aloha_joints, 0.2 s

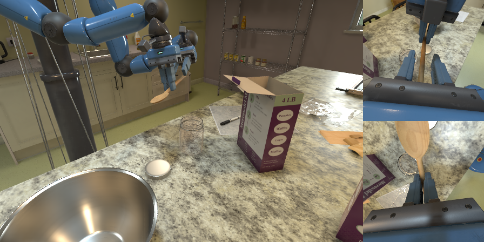R joints -52 55 50 -9 -95 -81, 523 293 222, 23 5 -97, -73 -66 -21, 10. L joints 53 5 113 72 -105 102, 452 367 245, 67 -63 -38, -73 -65 -21, 36. Torso joints 816. Camera 1094 -1 438, -76 45 -47, 51 86 -1
[0.921, 0.089, 1.978, 1.263, -1.839, 1.779, 0.38, -0.905, 0.955, 0.881, -0.155, -1.652, -1.416, 0.10, 0.816]

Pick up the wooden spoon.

[0.910, 0.078, 1.937, 1.245, -1.814, 1.730, 0.29, -0.905, 0.955, 0.882, -0.155, -1.652, -1.415, 0.00, 0.817]
